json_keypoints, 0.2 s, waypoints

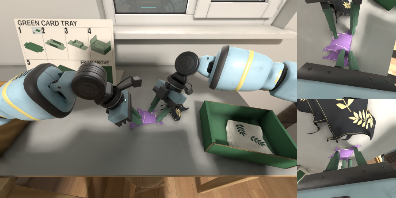R 502 -27 797, -31 47 -83, -83 -56 -1, 44. L 473 36 802, 5 -49 -87, -99 -12 1, 13. Base. Head 0 46. Camera 241 0 1147, 70 0 -72, 0 -100 0
{"right": {"points": [538.6, -82.9, 896.2, 528.1, -8.8, 797.0, 475.1, -44.9, 796.4]}, "left": {"points": [466.8, 95.2, 906.3, 456.7, 34.3, 802.1, 489.7, 38.4, 801.8]}, "base": [0.0, 0.0, 0.000], "head": [-0.001, 0.799]}

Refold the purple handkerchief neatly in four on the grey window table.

{"right": {"points": [538.7, -81.5, 883.0, 528.2, -8.8, 782.9, 475.1, -45.0, 782.7]}, "left": {"points": [480.0, 88.6, 914.3, 459.9, 25.8, 809.2, 521.3, 40.1, 807.9]}, "base": [0.1, -0.1, 0.000]}
